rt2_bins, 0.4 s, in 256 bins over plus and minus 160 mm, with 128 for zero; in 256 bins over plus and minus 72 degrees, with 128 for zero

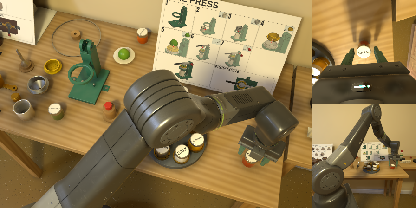R 661 97 45, -1 0 -100, 71 -70 0, 60. Base. Camera 296 -161 957, 12 48 -87, 97 -26 0

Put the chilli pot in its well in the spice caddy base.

0 128 128 122 128 128 128 188 128 128 128
